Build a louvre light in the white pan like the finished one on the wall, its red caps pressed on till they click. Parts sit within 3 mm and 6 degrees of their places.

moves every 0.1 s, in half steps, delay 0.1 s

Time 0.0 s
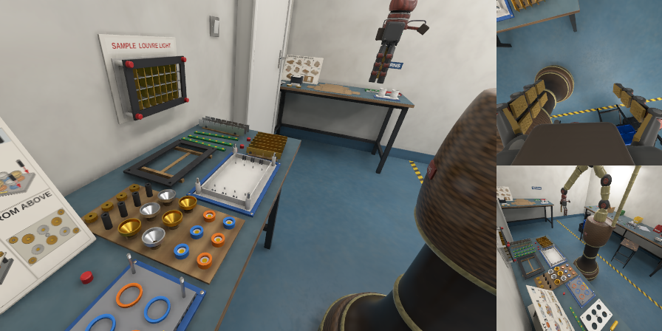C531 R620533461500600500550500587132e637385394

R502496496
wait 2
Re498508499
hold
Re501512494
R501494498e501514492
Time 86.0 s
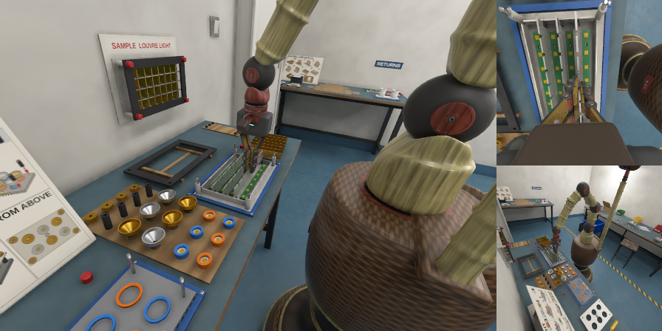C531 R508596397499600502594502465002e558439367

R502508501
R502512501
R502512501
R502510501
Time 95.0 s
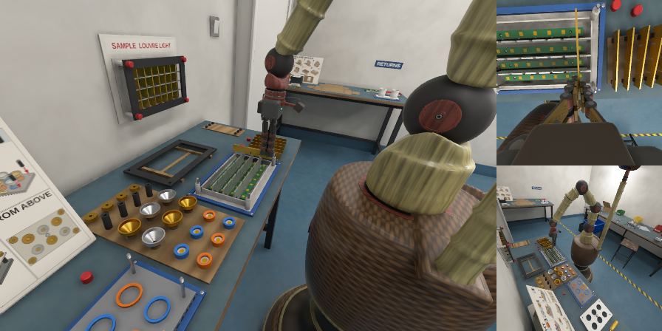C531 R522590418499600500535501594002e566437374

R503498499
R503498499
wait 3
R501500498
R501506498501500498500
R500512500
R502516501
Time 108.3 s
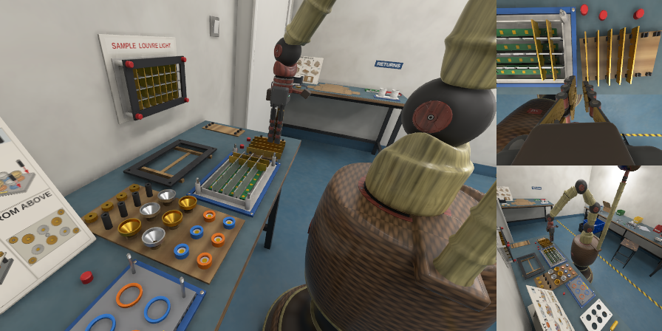C531 R532584439499600499531501595013e571438382

R543500593503496499500
R543502593
R538512582503498499500
R530532566503498499500
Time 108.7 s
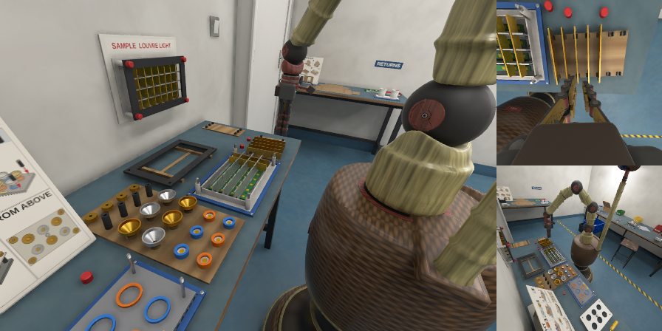C531 R541584459499600499529501596013e573442394

R521544542
R510538517503498499500
R503524503
hold
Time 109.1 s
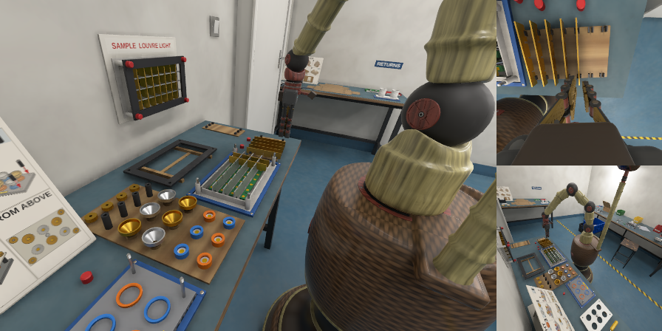C531 R544592467499600500528501596013e572447401

hold
hold
hold
hold
R500496496
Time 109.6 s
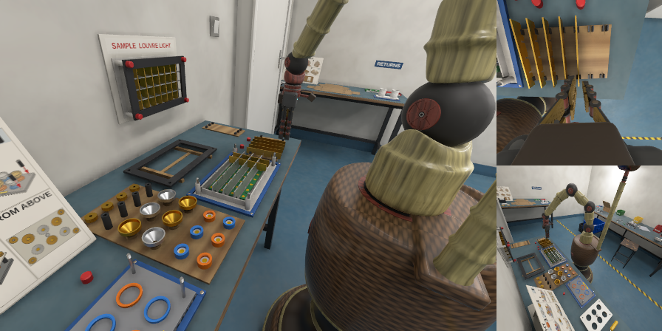C531 R544593467499600500528500596013e571447401

R498496495
hold
hold
hold
R503510499
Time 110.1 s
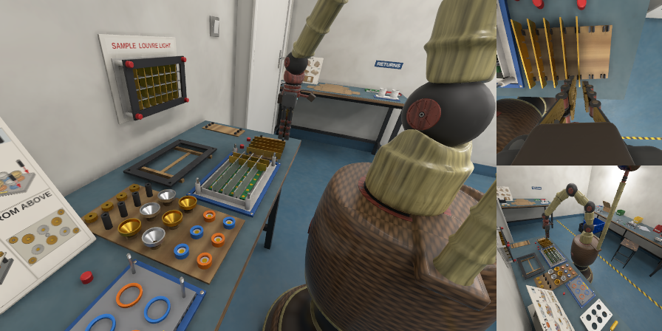C531 R544593467499600500528500596013e571447401

R503524499
R502530496
R501526498
R502514496500500500500
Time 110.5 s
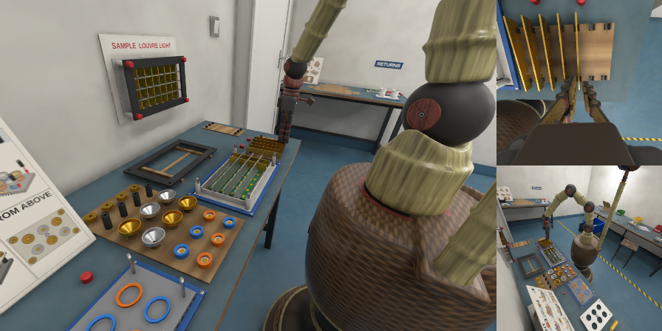C531 R544599467499600500528500596013e570450404

R502502496
hold
R501496498500500500487
hold
hold
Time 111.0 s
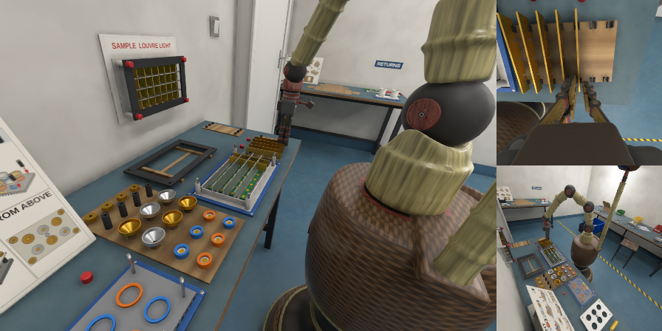C531 R544600467499600500528500596013e570451405

hold
hold
hold
hold
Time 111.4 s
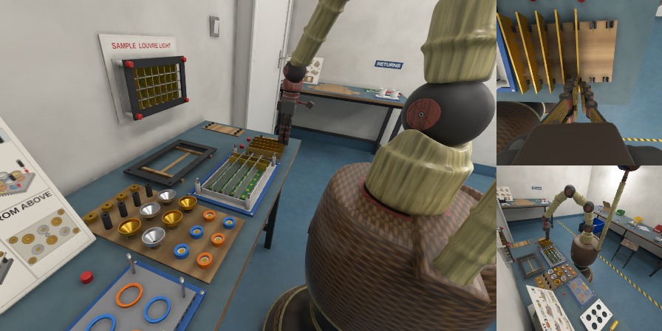C531 R544600467499600500528500596002e570451405

hold
hold
hold
R499490497
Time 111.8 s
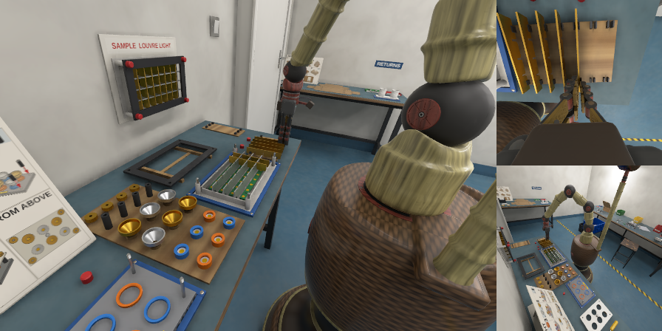C531 R544600467499600500528500596002e570451405

R499478497
R501458498
R502440496
R496426483
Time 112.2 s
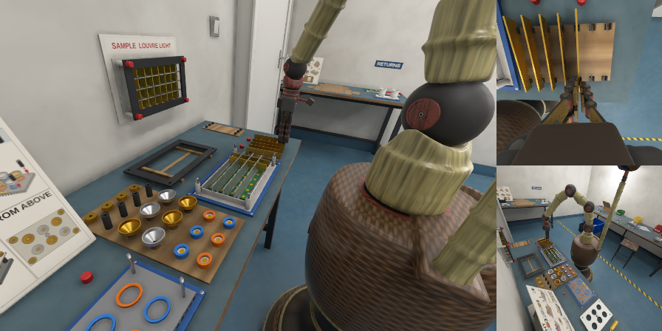C531 R544594467499600500528500596002e572447400

R485420463500502500500
R472436438
R464466417500502500500
R460488406497504501500
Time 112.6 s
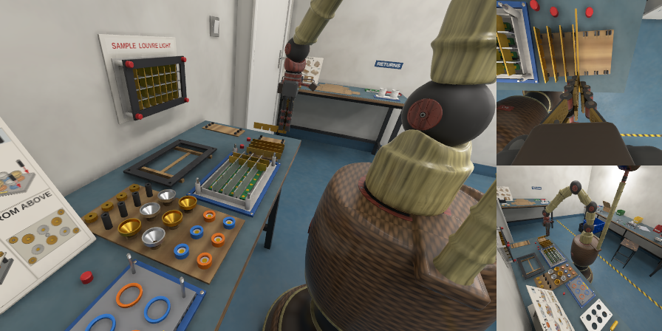C531 R540580457499600501529499596002e573438387

R459496404497504501500
R459498404497504501500
R460498402
R460498402499502502500
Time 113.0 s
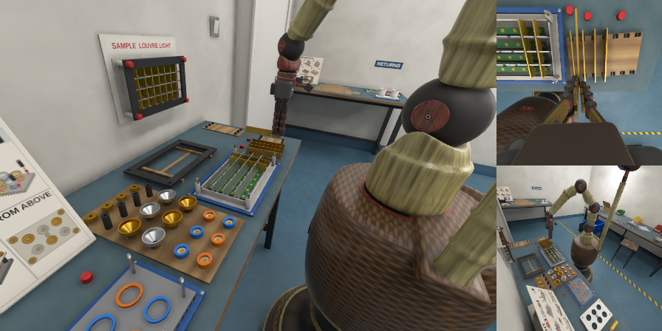C531 R531580437500600501532500595002e572435375

R460498402499504502500
R459498404497504501500
R459500404497504501500
R463514414
